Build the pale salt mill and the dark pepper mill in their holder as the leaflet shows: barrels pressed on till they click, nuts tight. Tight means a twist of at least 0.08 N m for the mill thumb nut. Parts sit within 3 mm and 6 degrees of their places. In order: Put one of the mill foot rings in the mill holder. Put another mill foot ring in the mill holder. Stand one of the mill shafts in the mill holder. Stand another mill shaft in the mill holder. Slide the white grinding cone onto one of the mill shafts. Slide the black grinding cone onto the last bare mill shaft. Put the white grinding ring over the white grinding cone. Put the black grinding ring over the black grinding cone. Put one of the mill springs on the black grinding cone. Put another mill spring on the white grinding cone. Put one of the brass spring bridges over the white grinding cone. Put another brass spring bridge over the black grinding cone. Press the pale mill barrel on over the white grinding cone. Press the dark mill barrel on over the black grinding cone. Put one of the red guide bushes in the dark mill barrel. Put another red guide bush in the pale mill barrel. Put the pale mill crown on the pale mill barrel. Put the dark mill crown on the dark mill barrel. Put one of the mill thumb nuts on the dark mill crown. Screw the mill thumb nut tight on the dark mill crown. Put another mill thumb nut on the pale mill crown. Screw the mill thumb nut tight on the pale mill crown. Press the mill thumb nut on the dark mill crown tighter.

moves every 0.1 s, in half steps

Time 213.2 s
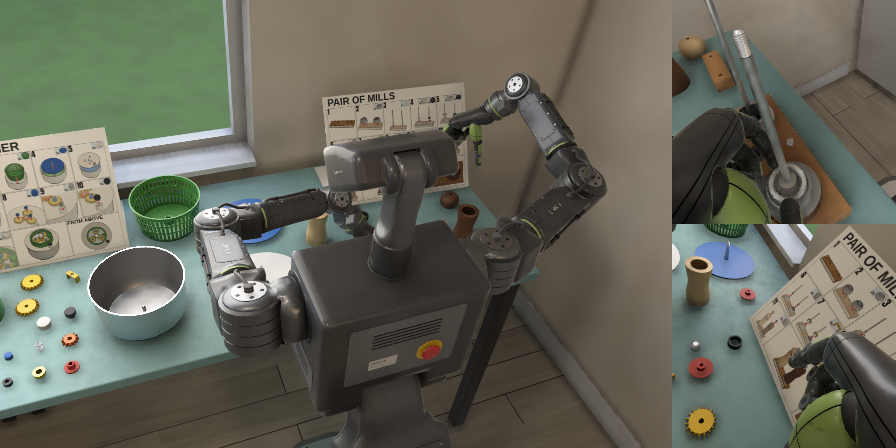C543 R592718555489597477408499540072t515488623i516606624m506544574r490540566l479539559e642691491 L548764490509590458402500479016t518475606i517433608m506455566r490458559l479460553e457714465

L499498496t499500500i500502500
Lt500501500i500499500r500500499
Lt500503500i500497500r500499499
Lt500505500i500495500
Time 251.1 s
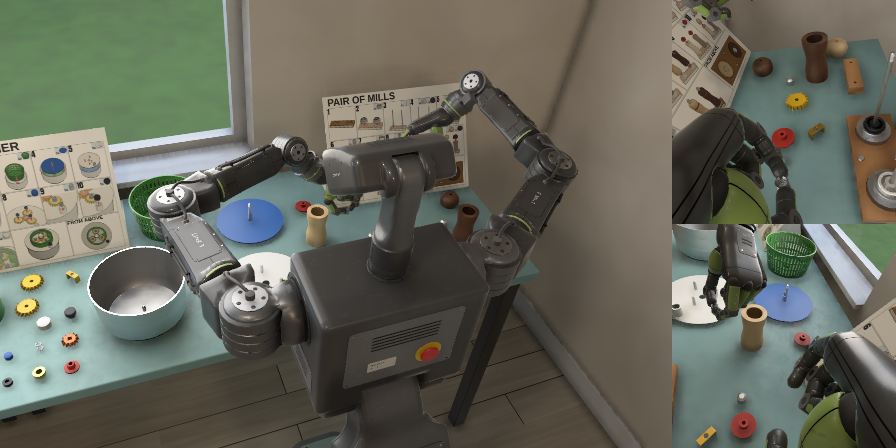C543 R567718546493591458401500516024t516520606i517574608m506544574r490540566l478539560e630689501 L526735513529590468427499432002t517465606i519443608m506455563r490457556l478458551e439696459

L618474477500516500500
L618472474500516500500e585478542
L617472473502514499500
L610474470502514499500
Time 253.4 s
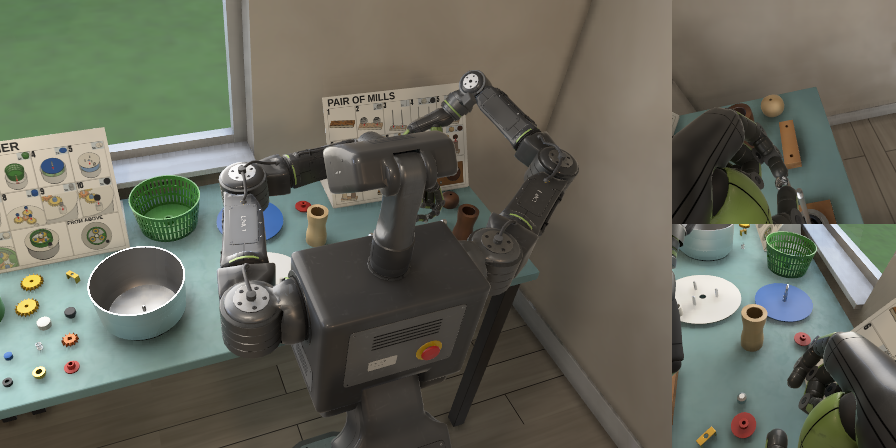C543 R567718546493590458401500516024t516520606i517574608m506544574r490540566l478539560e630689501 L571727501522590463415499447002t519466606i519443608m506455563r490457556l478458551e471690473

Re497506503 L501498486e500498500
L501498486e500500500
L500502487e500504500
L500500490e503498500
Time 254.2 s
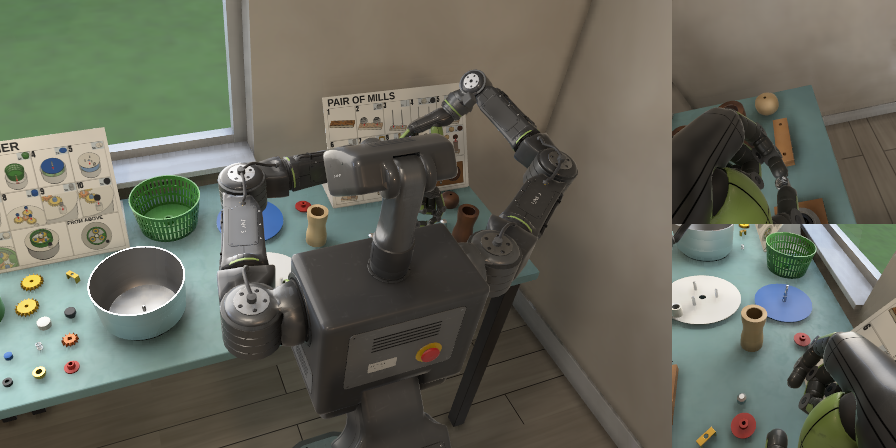C543 R567718546493591458401500516024t516520606i517574608m506544574r490540566l478539560e630690501 L571730498522590463415499447002t519466606i519443608m506455563r490457556l478458551e470690472

hold
hold
L497498497
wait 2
L497508497
L497522497
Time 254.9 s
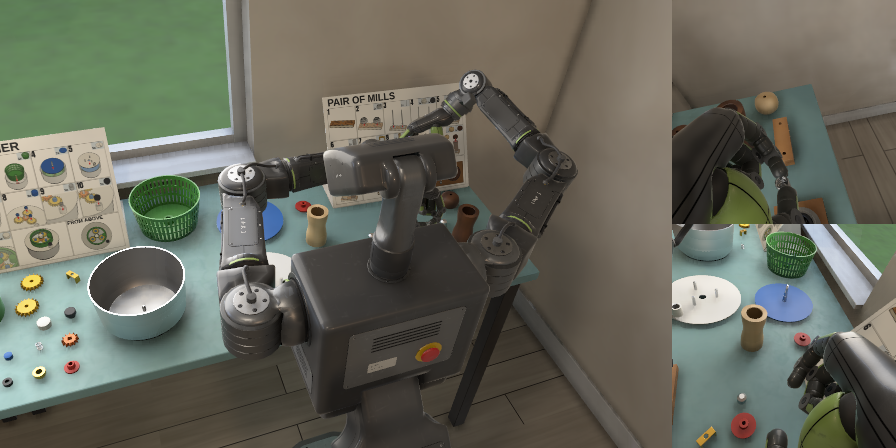C543 R567718546493591458401500516024t516520606i517574608m506544574r490540566l478539560e630690501 L571731498522590463415499447002t519466606i519443608m506455563r490457556l478458551e470691472

L500544497
L500562497
L499572496e507538499
L497578497e503548495
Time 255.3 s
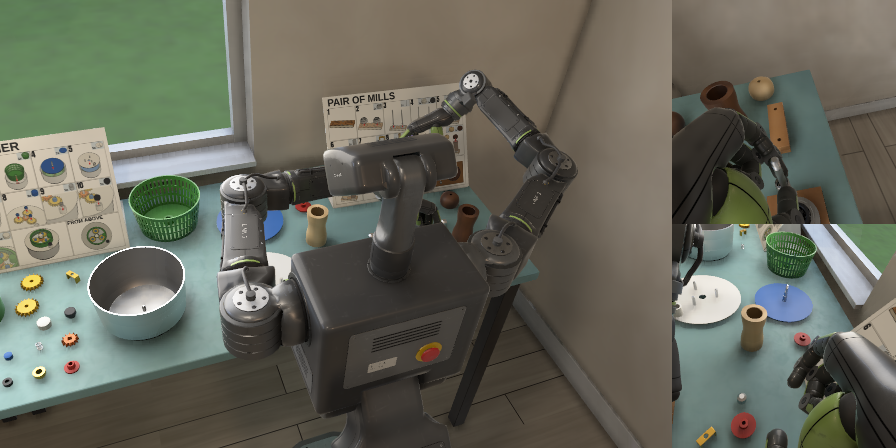C543 R567718546493591458401500516024t516520606i517574608m506544574r490540566l478539560e630689501 L571743498522590463415499447002t519466606i519443608m506455563r490457556l478458551e470698472

L497576497e507562492
L499568496e508562491
L500548497e507540492
L499532498e506522495
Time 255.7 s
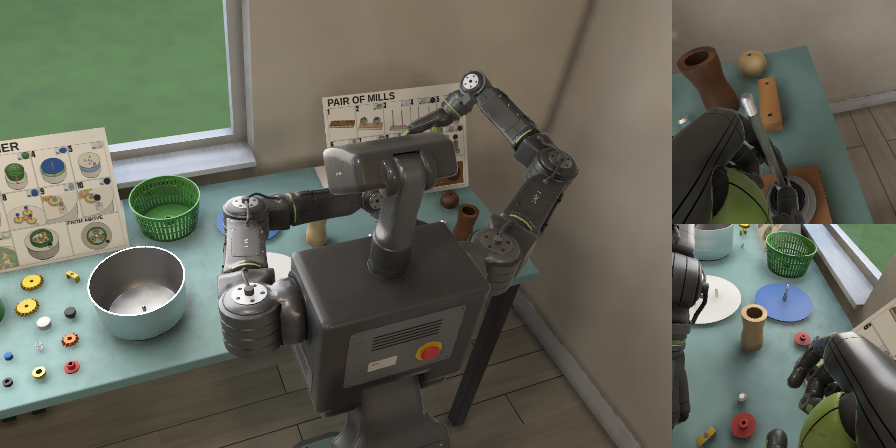C543 R567718546493591458401500516024t516520606i517574608m506544574r490540566l478539560e630689501 L572758498522590463415499447002t519466606i519443608m506455563r490457556l478458551e471710471

L499518498
L497508497t500496498i501505497
Lt500499499i500502499
Lt500501500i500499500
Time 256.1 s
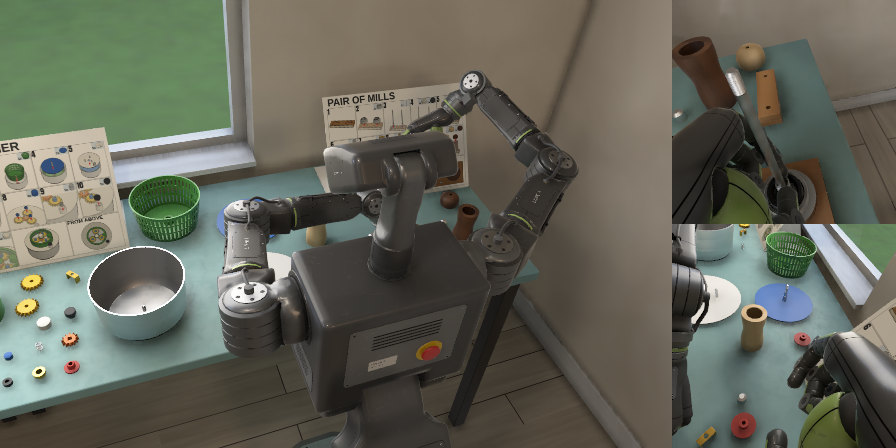C543 R567718546493591458401500516024t516520606i517574608m506544574r490540566l478539560e630689501 L571761498522590463415499447002t518466606i519443608m506455563r490457556l478458551e471711470

Lt500503501i499496500
Lt500505501i500495500
hold
Lt500502499i500497500m500501504r500502502l500501501
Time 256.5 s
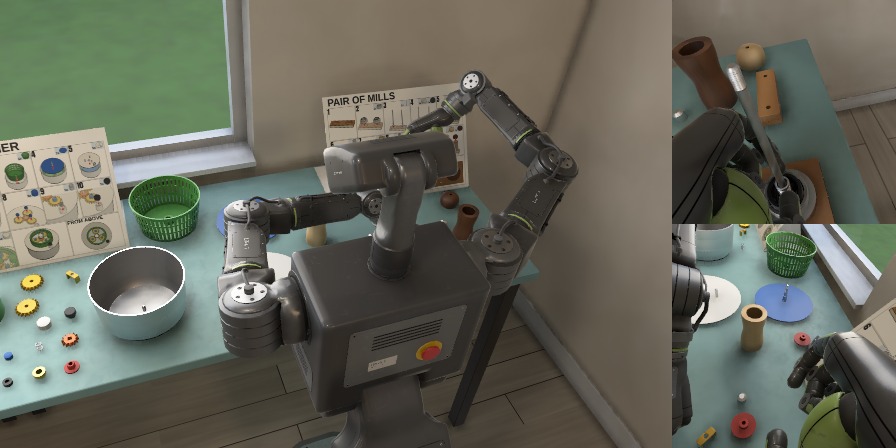C543 R567718546493591458401500516024t516520606i517574608m506544574r490540566l478539560e630689501 L571761498522590463415499447009t519470607i518438608m506455563r490457556l478458551e471711470

Lt499500499m500501506r500502506l501502505
Lr500500505l500502504
Lm500500506r500501503l501502504
Lm500500505r500500502l501502503
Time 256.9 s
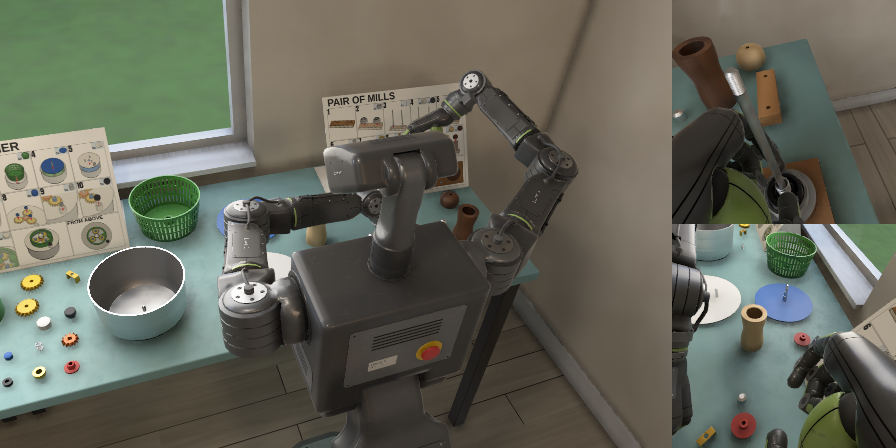C543 R567718546493591458401500516024t516520606i517574608m506544574r490540566l478539560e630689501 L571761498522590463415499447009t518470606i518437608m506456569r490459561l478460555e471711470

Lm500501505r500500502
Lr500500502l500500502
Lr500500502
L498494501r500500502l500500501
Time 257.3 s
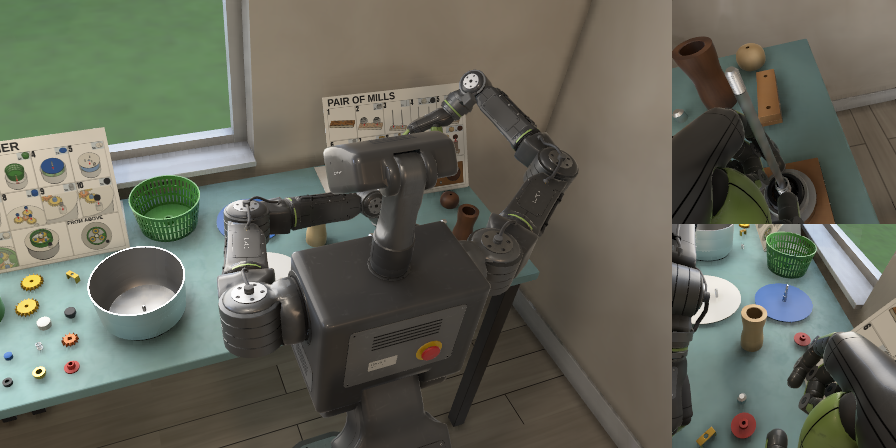C543 R567718546493591458401500516024t516520606i517574608m506544574r490540566l478539560e630689501 L571761498522590463415499447009t518470606i518436608m506457574r490459564l479461558e471711470

L492488506r500500502l500500501
L482478512l500500501
L467472519500498500500r500501501l500499501
L448466524500496500500r500501501
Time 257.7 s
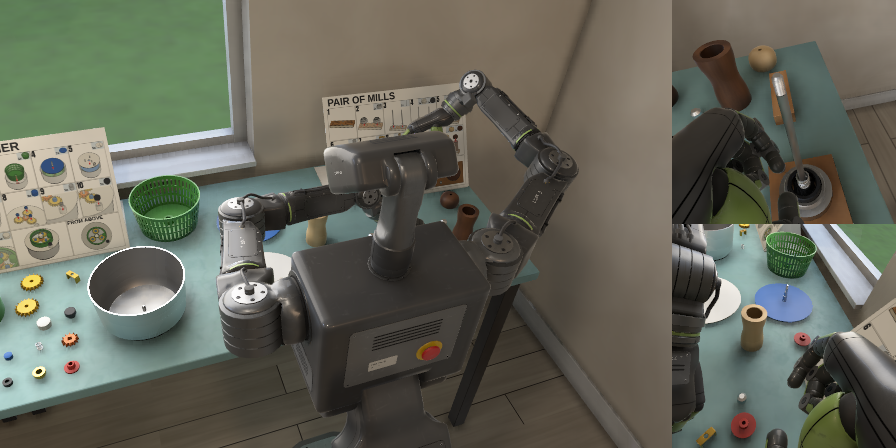C543 R567718546493591458401500516024t516520606i517574608m506544574r490540566l478539560e630689501 L566756502523590464416499446009t518470606i518436608m506457574r490460565l478461559e469710470

L426462526500494500500t499503500i499496500
L407460529500494500500
L393462527500492500500t500503500e428482481
L388464527500490500500e427480477
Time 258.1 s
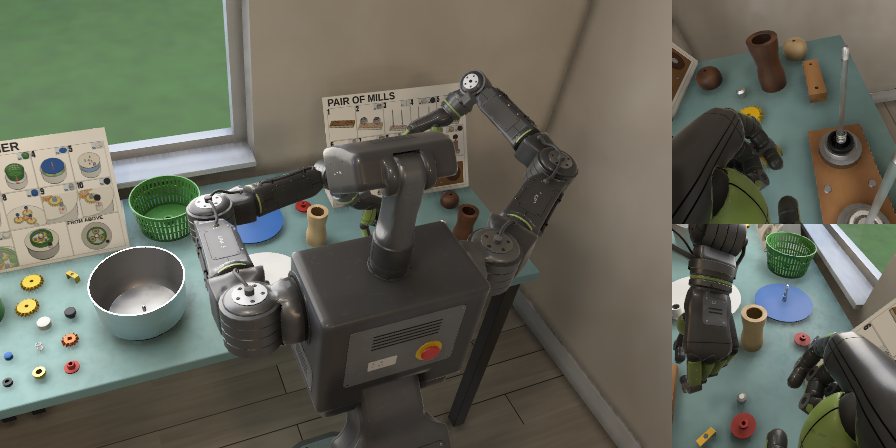C543 R567718546493591458401500516024t516520606i517574608m506544574r490540566l478539560e630689501 L545748508525590465419500441014t517473606i517433608m506457574r490460566l478461559e455706467

L386466525501492502500e431482471
L384468522501492502500e431484466
L384470519500490500500
L382474516500490500500
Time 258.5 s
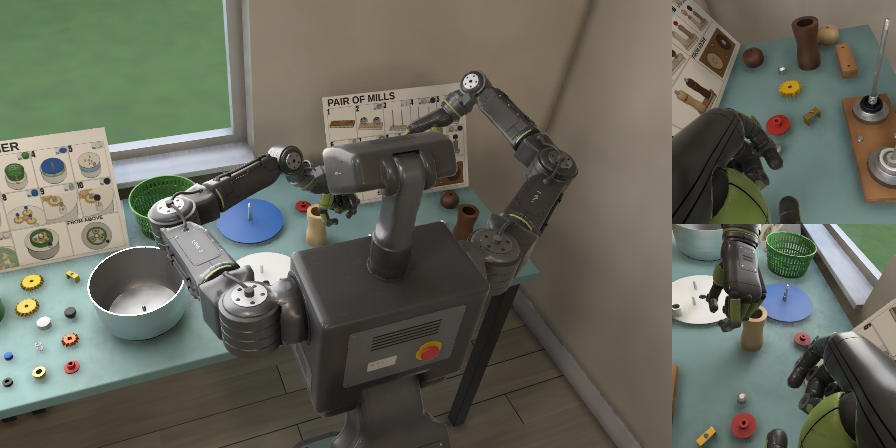C543 R567718546493591458401500516024t516520606i517574608m506544574r490540566l478539560e630689501 L520742513527591468424500435014t517474606i517432608m506457574r490460566l478461559e439703459

L382480510500492500500
L380486504501492502500e445494454
L379490500500490503500e448494452
L377492497498490501500e453496451
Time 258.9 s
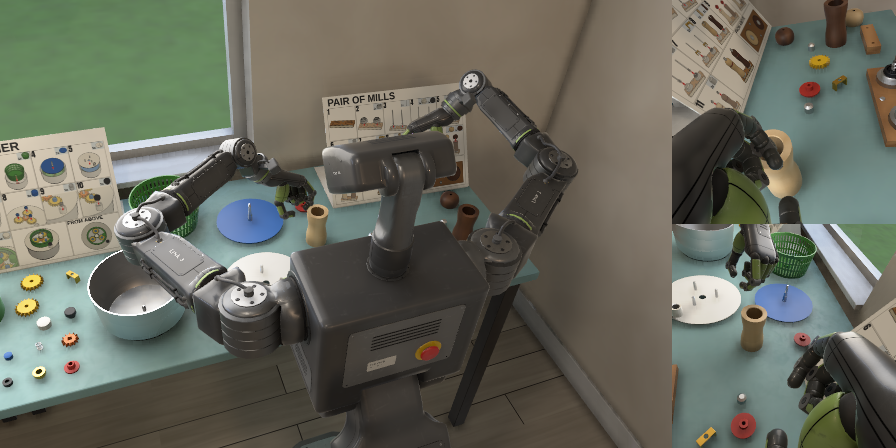C543 R567718546493591458401500516024t516520606i517574608m506544574r490540566l478539560e630689501 L494739514529591471429500430014t517474606i517432608m506457574r490460566l478461559e427702448

L378496493500492500500e458496454
L377496491501492502500
L377498491501490502500
L379498490500490500500
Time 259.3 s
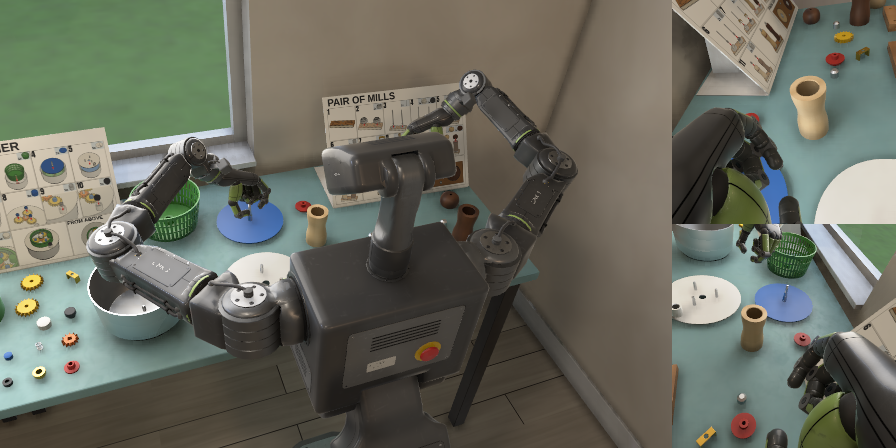C543 R567718546493591458401500516024t516520606i517574608m506544574r490540566l478539560e630689501 L467739512530592474434501425014t517474606i517432608m506457574r490460566l478461559e418702437

L379498490498492501500
L379498490500492503500e484490474
L379500490501490502500e486488480
L380500489500490500500
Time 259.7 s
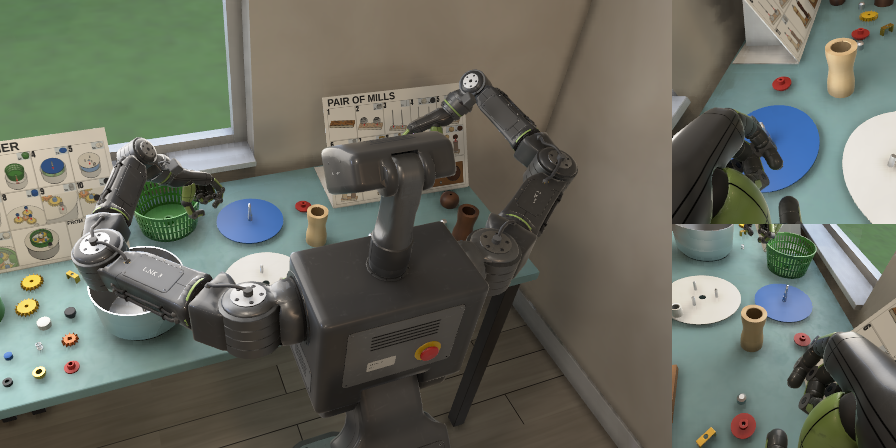C543 R567718546493591458401500516024t516520606i517574608m506544574r490540566l478539560e630689501 L441739510532592476439500421014t517474606i517432608m506457574r490460566l478461559e414700430

L381504486501492502500
L383510479501492502500
L386520474500490503500
L394532465500490503500
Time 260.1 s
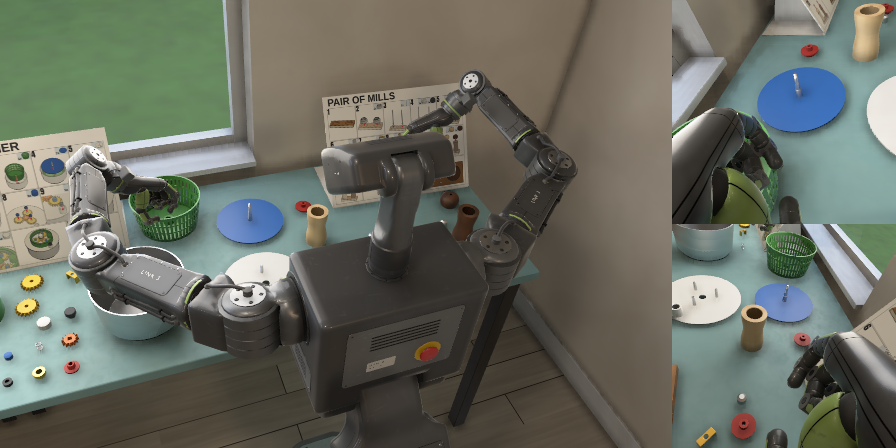C543 R567718546493591458401500516024t516520606i517574608m506544574r490540566l478539560e630689501 L416742506533592479445501416014t517474606i517432608m506457574r490460566l478461559e413701429

L404542454500490503500
L415554445500492503500e497512490
L428562443501492502500e494516487
L444560447500492500500
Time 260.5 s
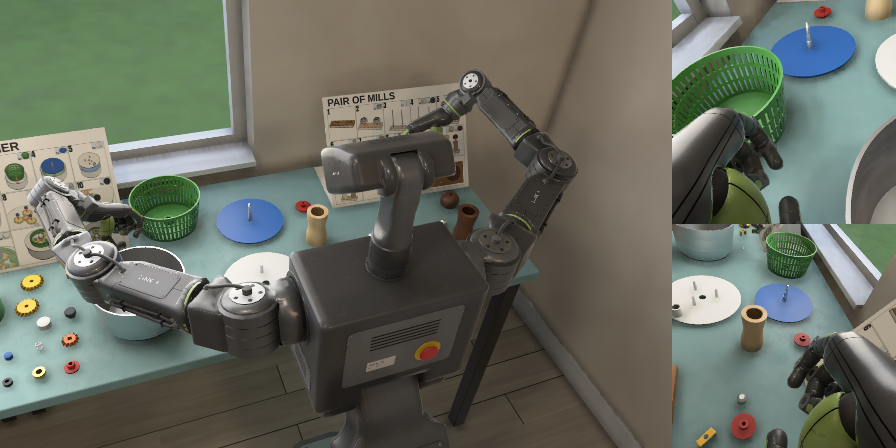C543 R567718546493591458401500516024t516520606i517574608m506544574r490540566l478539560e630689501 L398755495534592482451501413014t517474606i517432608m506457574r490460566l478461559e412704426

L460550457498494501500
L477534472
L490520485501498502500
L498508494
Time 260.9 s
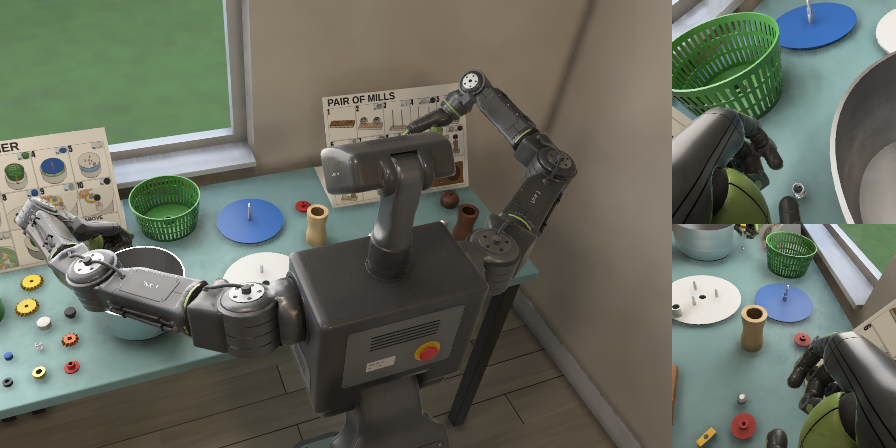C543 R567718546493591458401500516024t516520606i517574608m506544574r490540566l478539560e630689501 L393762490534592482453501412014t517474606i517432608m506457574r490460566l478461559e412707424

hold
hold
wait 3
L504496499
hold
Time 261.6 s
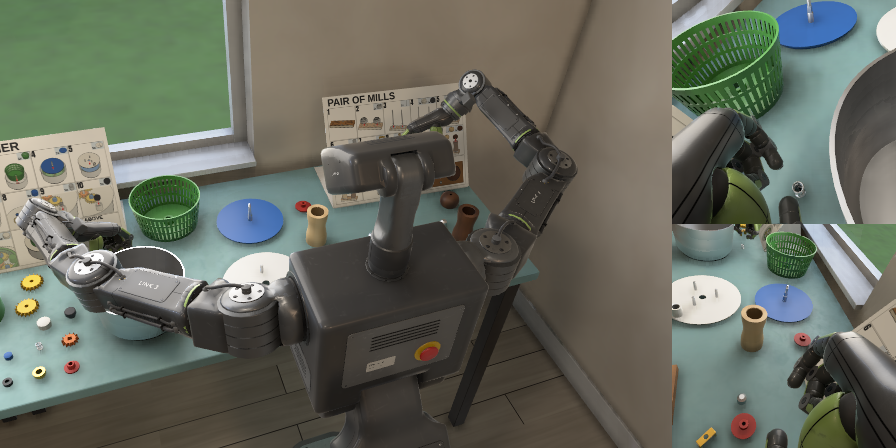C543 R567718546493591458401500516024t516520606i517574608m506544574r490540566l478539560e630689501 L394762490534592482453500412014t517474606i517432608m506457574r490460566l478461559e412708424

hold
hold
L513520500
L521540501t500498500i500501500
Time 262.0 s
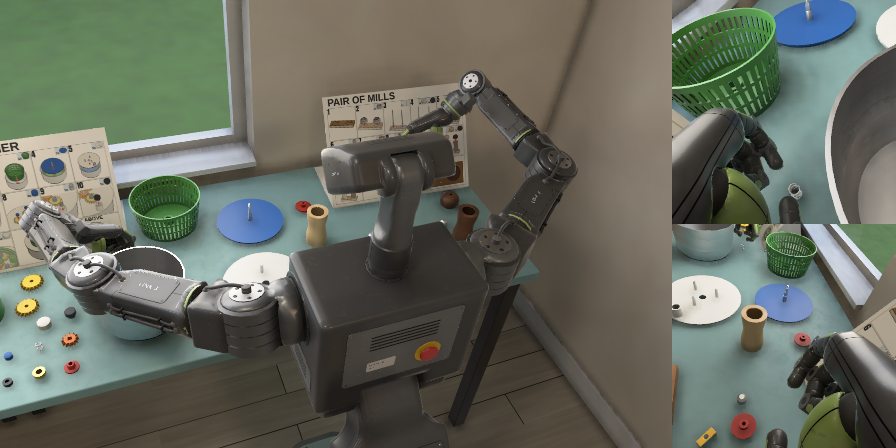C543 R567718546493591458401500516024t516520606i517574608m506544574r490540566l478539560e630689501 L395765490534592482453500412014t517474606i517432608m506457574r490460566l478461559e412708423

L517540499i500503499r500500499
L507530499t500497500i500503500r500499500
L503516497i500502499
Li500501500r500500501
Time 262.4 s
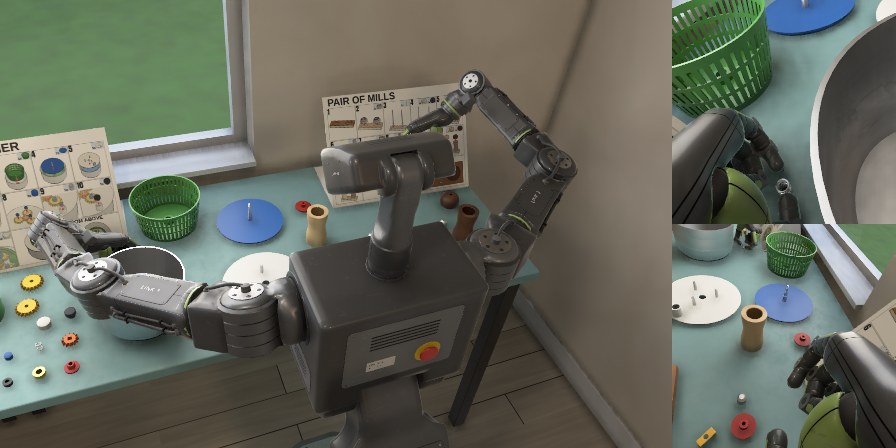C543 R567718546493591458401500516024t516520606i517574608m506544574r490540566l478539560e630689501 L397771490534592482453500412010t517471606i518435607m506457574r490459566l478461559e413712424

L500498497i500502500r499500500
Lt500497501i500504501
Lt500496500
Lt500496500i500505500
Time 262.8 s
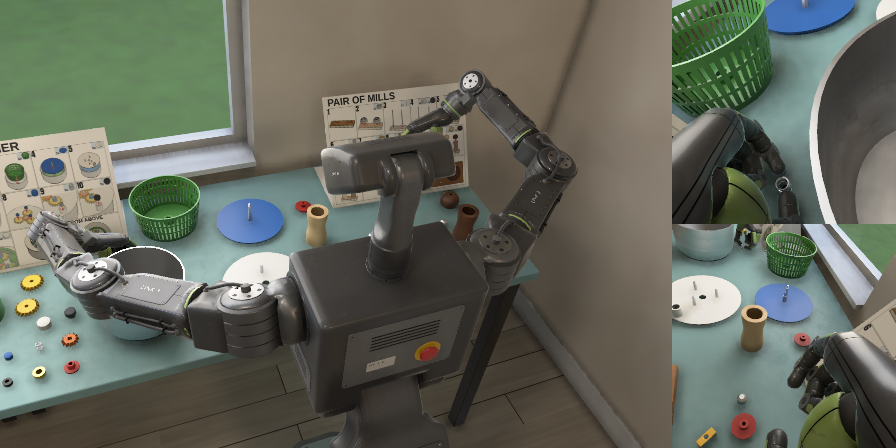C543 R567718546493591458401500516024t516520606i517574608m506544574r490540566l478539560e630689501 L396771490534592483453500412005t517468607i518438608m506457574r490460566l478461559e413712424

Lt500497500i501505500r501500500
Lt500498500i501505500
Lt500499500i500503500
Lt500500498i500502498
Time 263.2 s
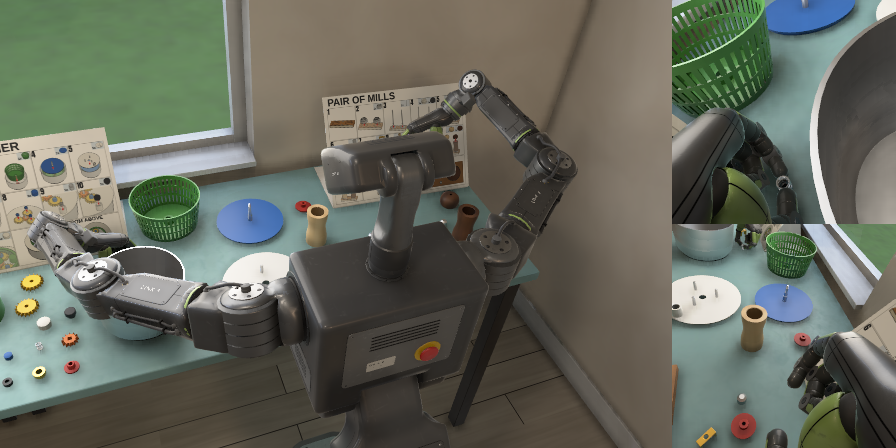C543 R567718546493591458401500516024t516520606i517574608m506544574r490540566l478539560e630689501 L396771490534592483453500412002t517467607i518442609m506457574r490460566l478461559e413712424

Lt501498497i501503497m500500498r500500497l501500498
Lt501495497i501505496m500500497
Li501504498m500500497l501500497
Lt500495499i501506498m500500497r500500497
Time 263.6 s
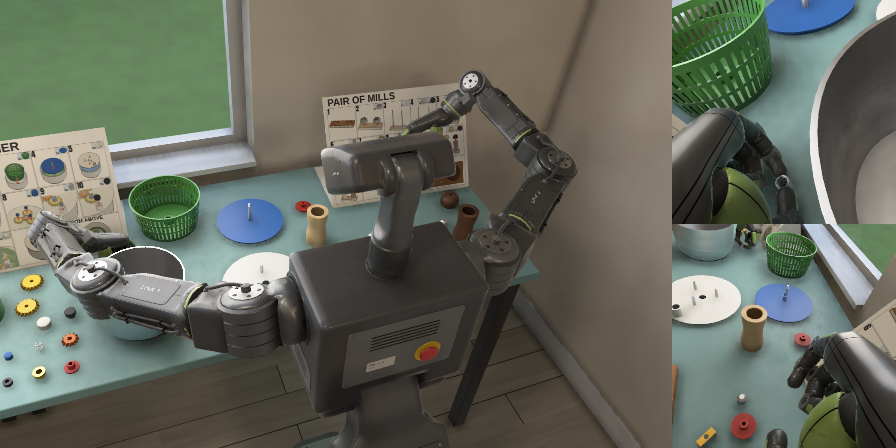C543 R567718546493591458401500516024t516520606i517574608m506544574r490540566l478539560e630689501 L396771490534592482453500412001t518466605i519443607m506457571r491460563l479461557e413712424

Lm500500497l501500498
Lt500495498m500500497r499500497l500500498
L502496499t500494498i501507497m500500497r499500497l500500498
L502490499
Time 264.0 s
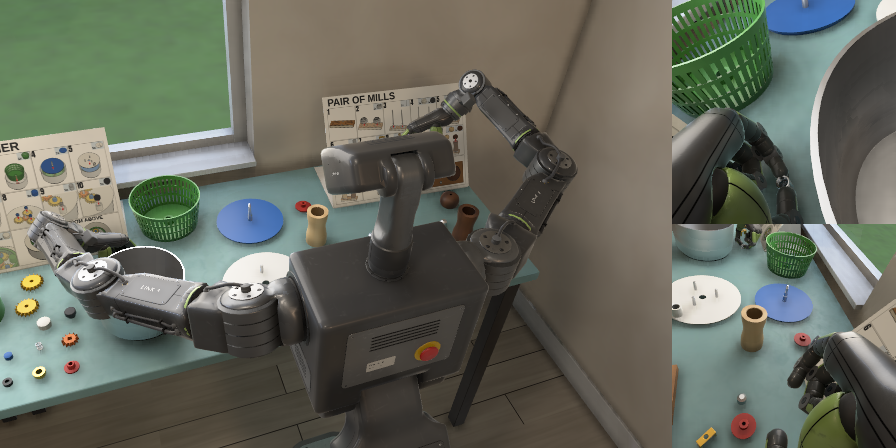C543 R567718546493591458401500516024t516520606i517574608m506544574r490540566l478539560e630689501 L396771490534592482453500412001t518466606i519443608m507457567r490460560l479461554e413712424

L504480502m500500497r500499497l500499498
L509462508
L517444517
L527424527t501494497m500499498r500499498l500499498
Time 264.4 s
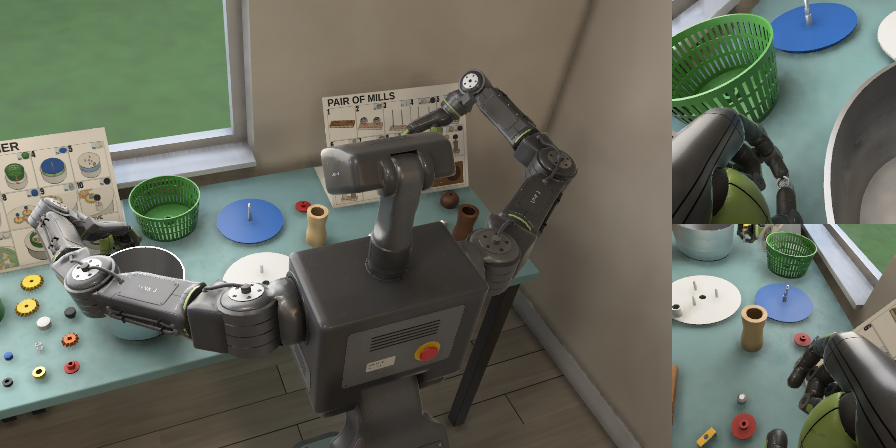C543 R567718546493591458401500516024t516520606i517574608m506544574r490540566l478539560e630689501 L399762493534592482453500412001t518466606i519443608m507457565r490459558l478460553e412709422

L537408537e494460505
L547400542e496456514
L558402543m500499499r500498499l500499499e498458517
L574414541
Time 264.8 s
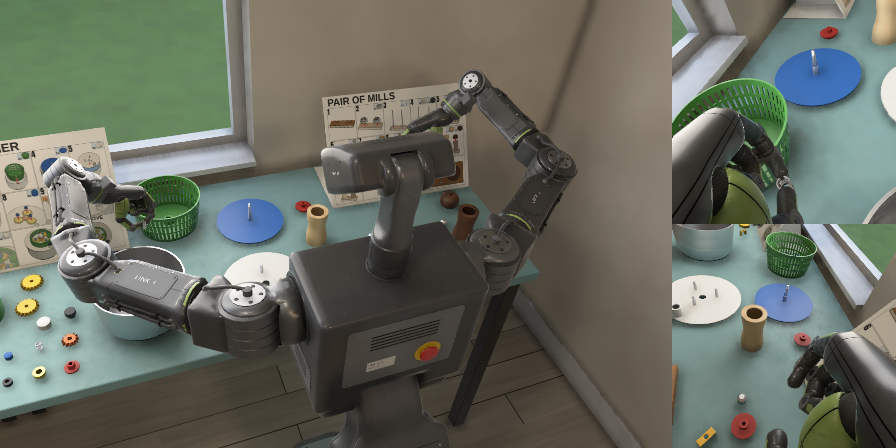C543 R567718546493591458401500516024t516520606i517574608m506544574r490540566l478539560e630689501 L410741503534592482453500412002t518466606i519443608m507455563r490458556l478458551e411700423

L586426533
L600444525
L611460516
L618476510
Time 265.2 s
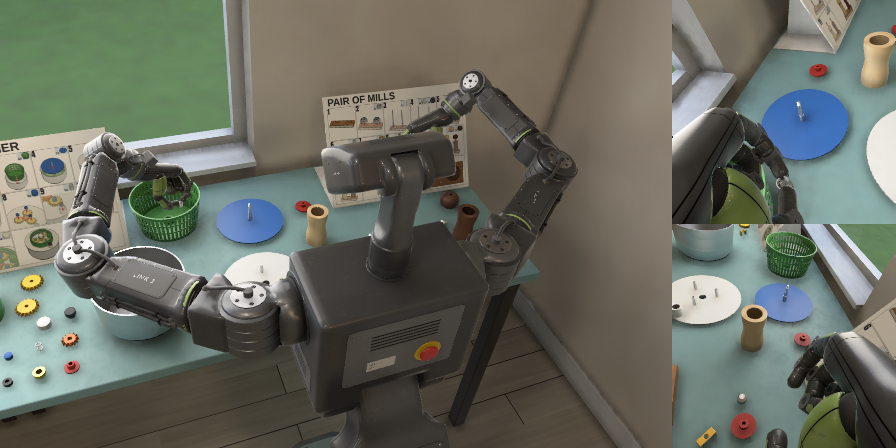C543 R567718546493591458401500516024t516520606i517574608m506544574r490540566l478539560e630689501 L432731508533593482453500412002t518466606i519443608m506455563r490457556l478458551e410697423

L623486506e501494504
L625494502e503492510
L625496499
L625498499
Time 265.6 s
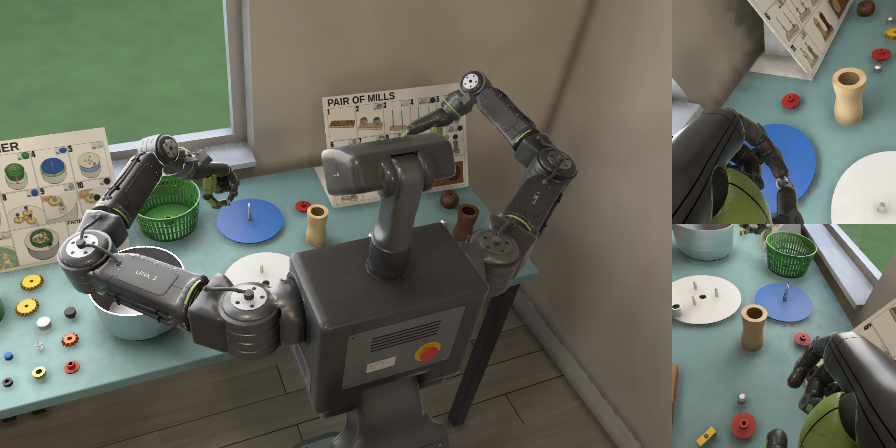C543 R567718546493591458401500516024t516520606i517574608m506544574r490540566l478539560e630689501 L460730509533593482453499412002t518466606i519443608m506455563r490457556l478458551e411696425

L624496500
L624498500
L625498499e527490550
L624498497e532486552
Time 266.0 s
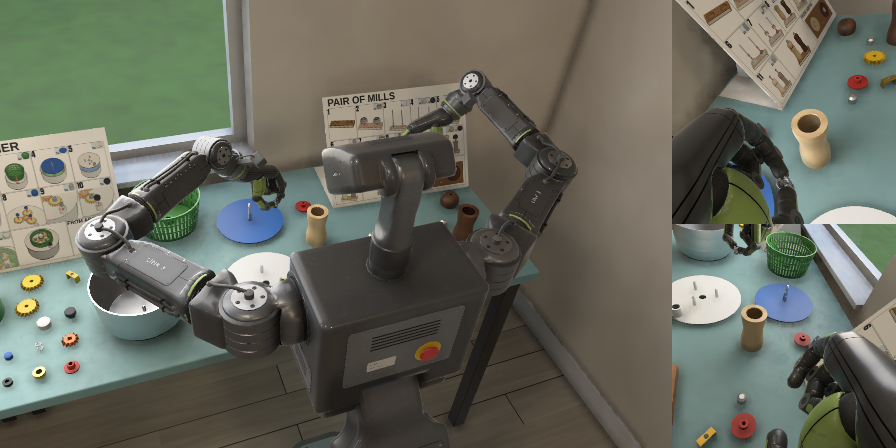C543 R567718546493591458401500516024t516520606i517574608m506544574r490540566l478539560e630689501 L487730510533592481453499412002t518466606i519443608m506455563r490457556l478458551e415695434

L622496499e541488560
L623498496e545486562
L623496490
L620490480502500499500
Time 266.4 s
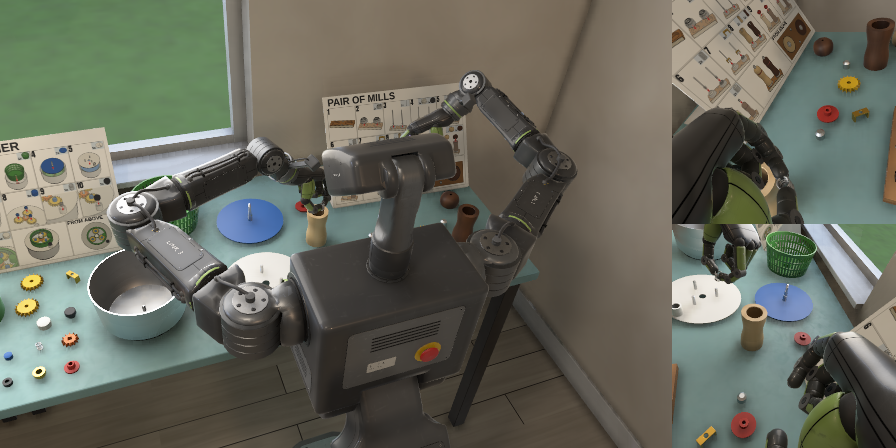C543 R567718546493591458401500516024t516520606i517574608m506544574r490540566l478539560e630690501 L514729509533592481453499412002t518466606i519443608m506455563r490457556l478458551e425692447

L617488473
L608490456
L597486445e551472538
L580486443
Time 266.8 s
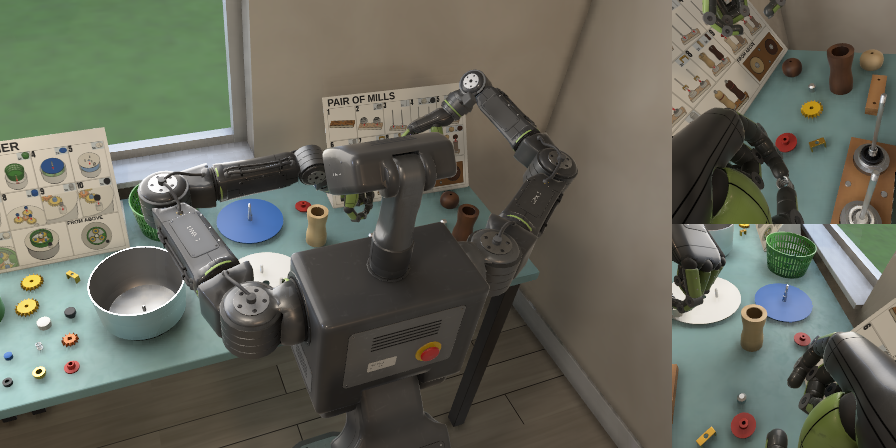C543 R567718546493591458401500516024t516520606i517574608m506544574r490540566l478539560e630689501 L537727500533592482452500412002t518466606i519443608m506455563r490457556l478458551e436687458

L563488447
L540494457
L521496475
L508498488
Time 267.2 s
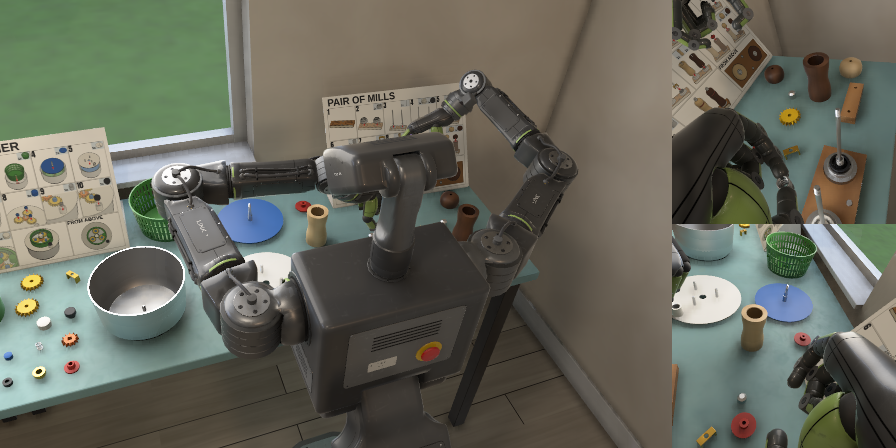C543 R567718546493591458401500516024t516520606i517574608m506544574r490540566l478539560e630689501 L545727493534592482453500412002t518466606i519443608m506455563r490457556l478458551e442685461

hold
hold
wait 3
L495498497
hold
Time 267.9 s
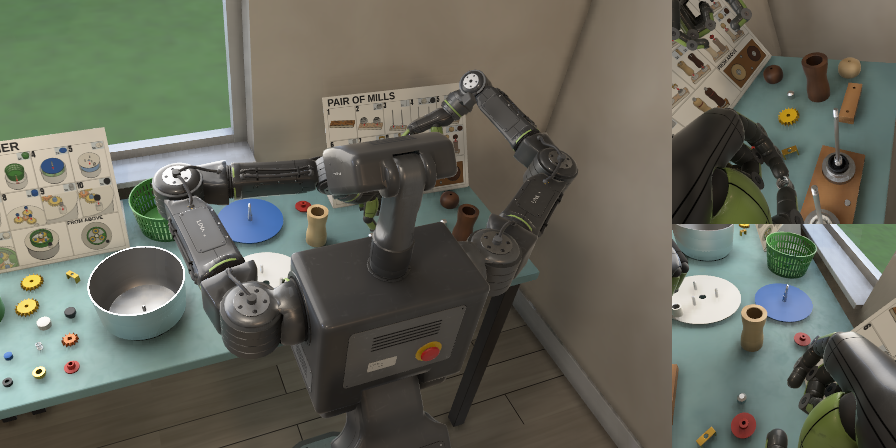C543 R567718546493591458401500516024t516520606i517574608m506544574r490540566l478539560e630689501 L545727493534592482453500412002t518466606i519443608m506455563r490457556l478458551e442685461

hold
hold
L500500497
L503500495
L507500492
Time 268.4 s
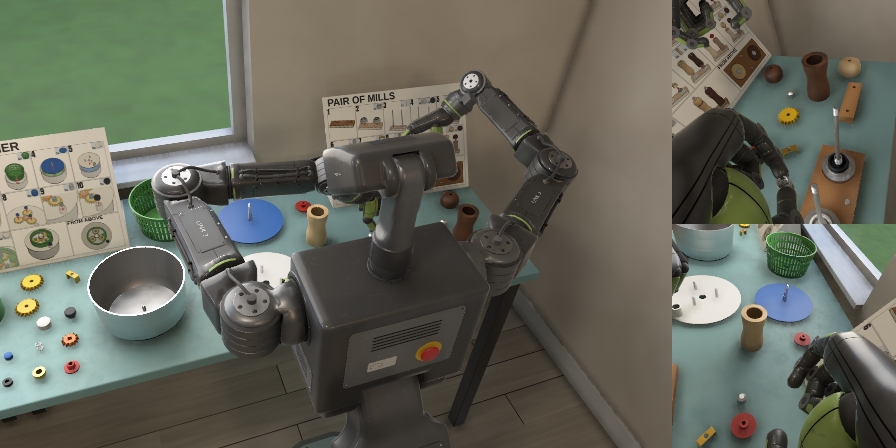C543 R567718546493591458401500516024t516520606i517574608m506544574r490540566l478539560e630689501 L545727493534592481453500412002t518466606i519443608m506455563r490457556l478458551e442685461

L507498489
L505498491
L507498492
L508500491
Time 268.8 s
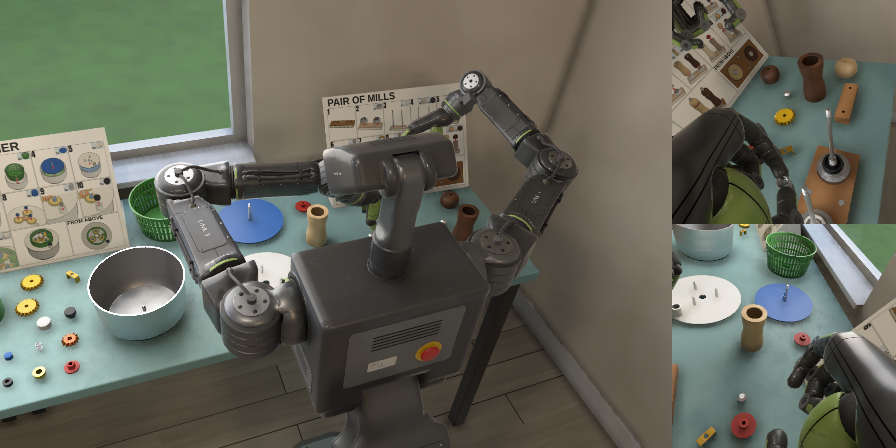C543 R567718546493591458401500516024t516520606i517574608m506544574r490540566l478539560e630689501 L547727491534592482453500412002t518466606i519443608m506455563r490457556l478458551e443685462

L507500489
L507500489
L507500489
L505500491
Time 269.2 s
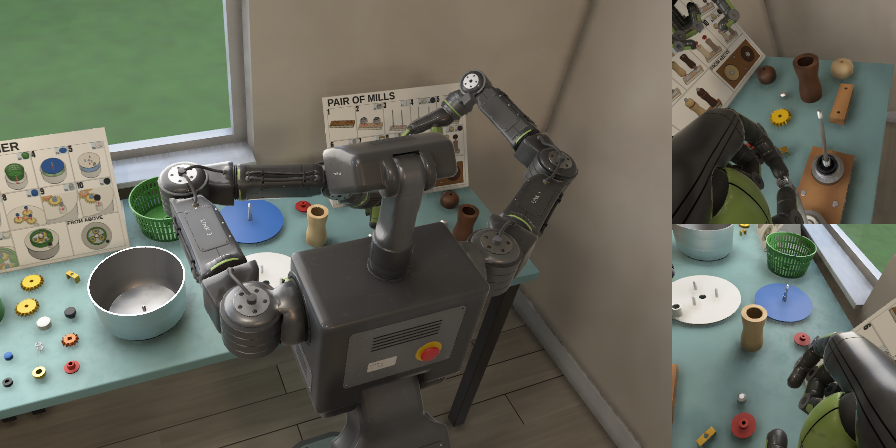C543 R567718546493591458401500516024t516520606i517574608m506544574r490540566l478539560e630689501 L549727490534592482453500412002t518466606i519443608m506455563r490457556l478458551e445685463

L503504495
L502508496
L500508497
L497508497
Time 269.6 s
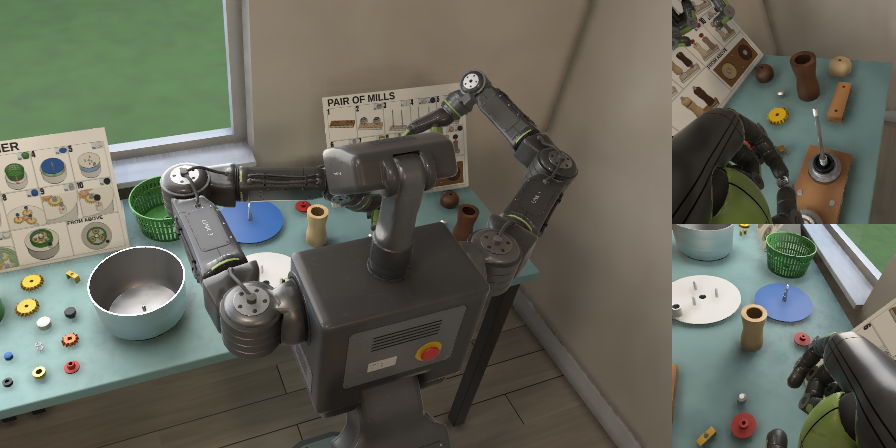C543 R567718546493591458401500516024t516520606i517574608m506544574r490540566l478539560e630689501 L550729489534592481453499412002t518466606i519443608m506455563r490457556l478458551e445686463

hold
hold
hold
L497510497
